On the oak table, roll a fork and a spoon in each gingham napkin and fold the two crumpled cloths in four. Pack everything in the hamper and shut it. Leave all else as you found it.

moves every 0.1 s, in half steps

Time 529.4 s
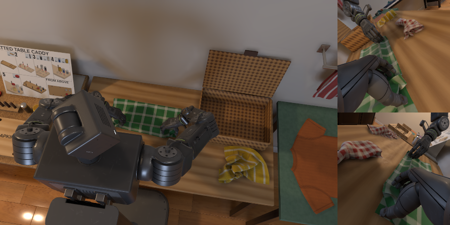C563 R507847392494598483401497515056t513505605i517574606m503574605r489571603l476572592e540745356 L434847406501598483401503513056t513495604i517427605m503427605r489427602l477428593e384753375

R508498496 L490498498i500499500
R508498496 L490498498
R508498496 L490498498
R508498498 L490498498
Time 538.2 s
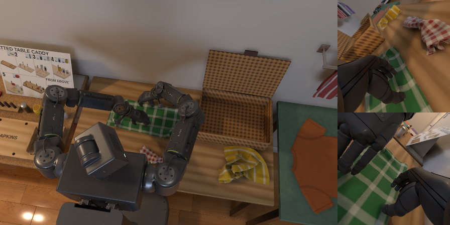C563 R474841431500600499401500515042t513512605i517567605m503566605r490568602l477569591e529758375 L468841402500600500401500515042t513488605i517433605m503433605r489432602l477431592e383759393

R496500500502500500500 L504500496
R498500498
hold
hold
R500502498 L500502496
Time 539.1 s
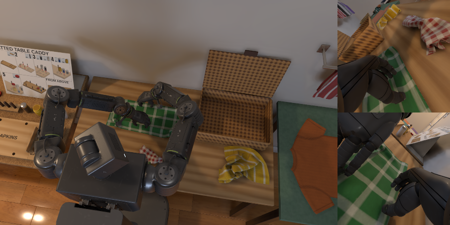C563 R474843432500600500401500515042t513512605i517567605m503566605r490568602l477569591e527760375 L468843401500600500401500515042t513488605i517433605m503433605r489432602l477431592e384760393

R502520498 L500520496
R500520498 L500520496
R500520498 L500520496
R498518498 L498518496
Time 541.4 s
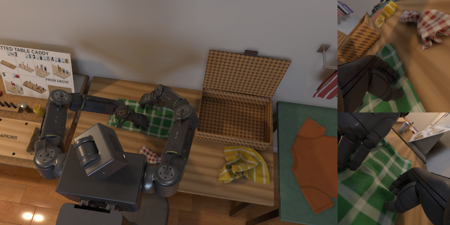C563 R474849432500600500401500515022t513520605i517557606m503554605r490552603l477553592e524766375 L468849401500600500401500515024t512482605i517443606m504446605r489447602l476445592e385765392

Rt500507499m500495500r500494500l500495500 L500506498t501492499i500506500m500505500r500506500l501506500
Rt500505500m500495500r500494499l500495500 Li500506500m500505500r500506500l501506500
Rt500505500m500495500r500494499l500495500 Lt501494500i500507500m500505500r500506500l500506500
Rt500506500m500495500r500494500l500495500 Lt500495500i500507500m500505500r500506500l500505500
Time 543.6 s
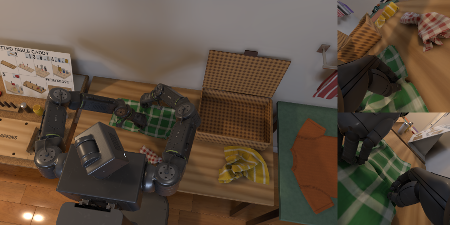C563 R474847432500600500401500515000t515538602i517550604m504542605r490543602l477545592e526763375 L468847401500600500401500515000t512470605i516457606m504458605r489461602l477461592e385762393

R500460496i500490496m500492496 L500460498
R500460498 L500460498
R500460498 L500460498
R500460498 L500460496m500508496
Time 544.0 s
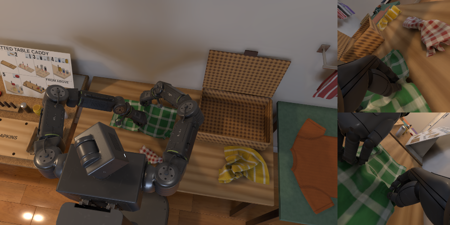C563 R474840432500600500401500515000t515538602i518550604m504542605r490543602l477544592e528758375 L468840401500600500401500515000t512470605i517457606m504457605r489461602l477461592e383758393

R500462496 L500462496
R500464496 L500464498
R500468498 L500470498t504471486
R500474498 L500474498
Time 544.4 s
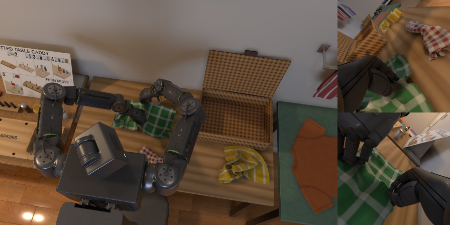C563 R474835432500600500401500515000t515538602i518550604m504542605r490543602l477544592e530754375 L468835401500600500401500514000t512470605i517457606m503458605r489461602l477461592e382754394

R500480498 L500480498
hold
hold
hold
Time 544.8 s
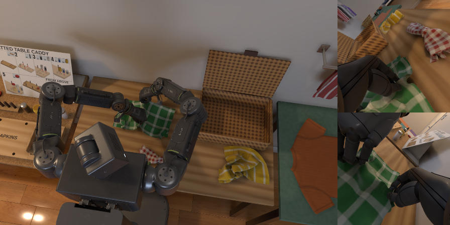C563 R474832432500600500401500515000t515538602i518550604m504542605r490543602l477544592e531752375 L468832401500600500401500515000t512470605i517457606m503458605r489461602l477461592e381753394

hold
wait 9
R500488498 L502488496
R502474496 L502476496
R504460496 L504460496e498474502
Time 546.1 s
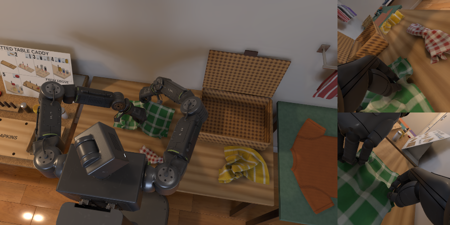C563 R474830432500600500401500515000t515538602i518550604m504542605r490543602l477544592e531751375 L468830401500600500401500514000t512470605i517457606m503458605r489461602l477461592e381752394

R504448496 L506448496e498468502
R506442496 L508442496e498462502
R506440498 L510440496
R508440496 L512440495
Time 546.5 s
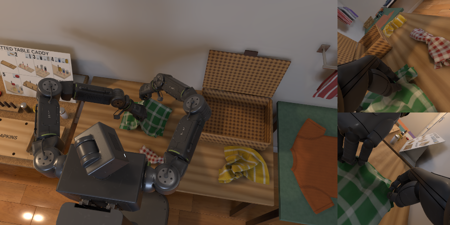C563 R475822432500600500401500515000t515538602i518550604m504542605r490543602l477544592e533745375 L469822401500600500401500515000t512470605i517457606m503458605r489461602l477461592e381746394

R512440497 L514440495
R516440495 L518440495
R520442495 L522442495
R524444493 L526444493
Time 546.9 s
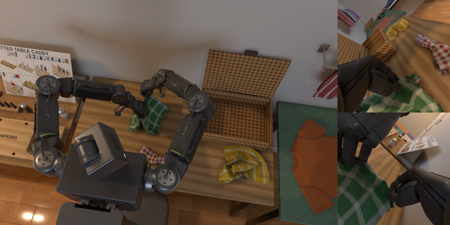C563 R478812432500600500401500515000t515538602i518550604m504542605r490543602l477544592e536739373 L472812400500600500401500514000t512470605i517457606m503458605r489461602l477461592e381741394

R528446493 L528448493
R530448493 L532450493e524472503
R532450493 L536450492
R536454492 L540454492
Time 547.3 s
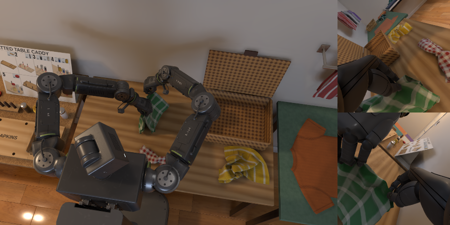C563 R483804431500600500401500515000t515538602i518550604m504542605r490543602l477544592e540734370 L477804399500600500401500515000t512470605i517457606m503458605r489461602l477461592e385737394

R542458492 L544458490
R548464492 L548466490
R552470490 L552472490
R554478490 L556478490
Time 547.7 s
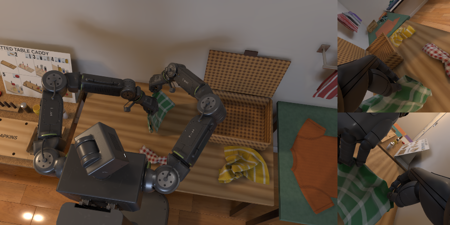C563 R490799430500600500401500515000t515538602i518550604m504542605r490543602l477544592e545731367 L485799398500600500401500515000t512470605i517457606m503458605r489461602l477461592e391734395

R554482490 L556482490e552490502
R552486490 L554486490
R548486490 L550488490
R540488492 L542490490
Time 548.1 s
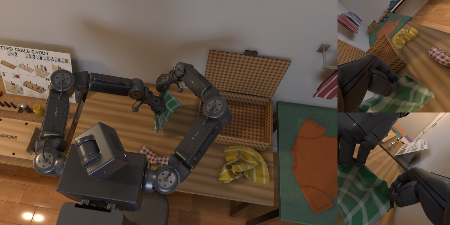C563 R499797428500600500401500515000t515538602i518550604m504542605r490543602l477544592e550730363 L494797397500600500401500515000t512470605i517457606m503458605r489461602l477461592e399733395

R530490493 L532492493
R518494495 L518494493
R508496496
hold
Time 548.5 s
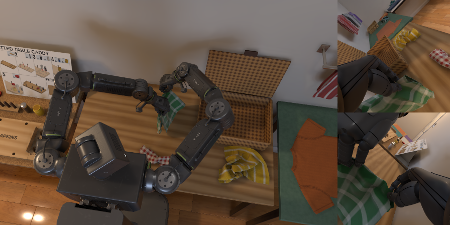C563 R502796428500600500401500515000t515538602i518550604m504542605r490543602l477544592e552730361 L498796396500600500401500515000t512470605i517457606m503458605r489461602l477461592e403732395

L498498498
hold
hold
hold
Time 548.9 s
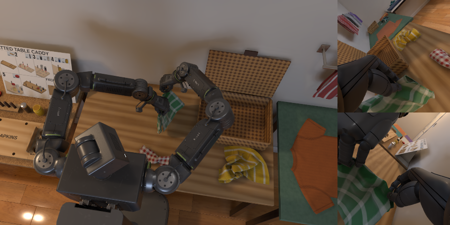C563 R502796428500600500401500515000t515538602i518550604m504542605r490543602l477544592e552730361 L498796396500600500401500515000t512470605i517457606m503458605r489461602l477461592e403732395

hold
hold
hold
L498498498
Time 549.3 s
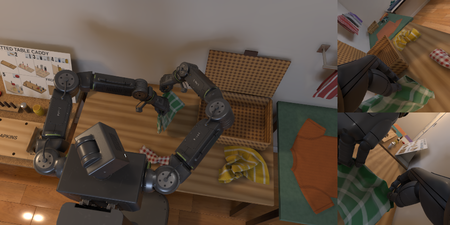C563 R502796428500600500401500515000t515538602i518550604m504542605r490543602l477544592e552730361 L498796396500600500401500515000t512470605i517457606m503458605r489461602l477461592e403732395

hold
hold
hold
hold
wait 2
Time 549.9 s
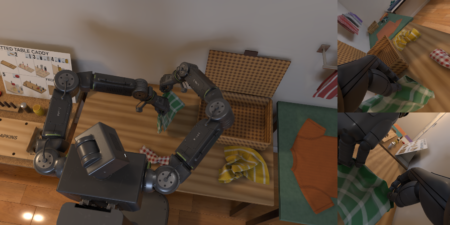C563 R502796428500600500401500515000t515538602i518550604m504542605r490543602l477544592e552730361 L498796396500600500401500515000t512470605i517457606m503458605r489461602l477461592e404732395

hold
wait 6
R500512496 L500514498
R502526494 L502528498
R502538494 L502538496
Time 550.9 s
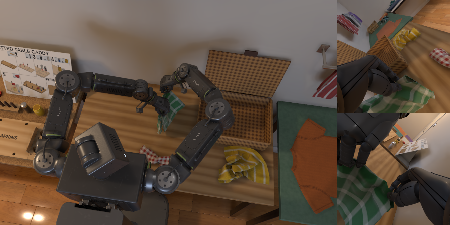C563 R502798427500600500401500515000t515538602i518550604m504542605r490543602l477544592e552731361 L498799396500600500401500515000t512470605i517457606m503458605r489461602l477461592e404734395

R502538496 L500538496
R496532498 L496530498
R484522499 L484522501
R448518504 L448518504e458504502
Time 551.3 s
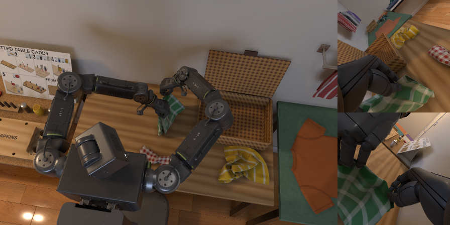C563 R502804427500600500401500515000t515538602i518550604m504542605r490543602l477544592e552734362 L497804396500600500401500515000t512470605i517457606m503458605r489461602l477461592e404737395

R412518510 L412518510e426504501
R382520513 L383520515e396504497
R371522516 L371522516e385512491
R369530516 L371530516e385520485
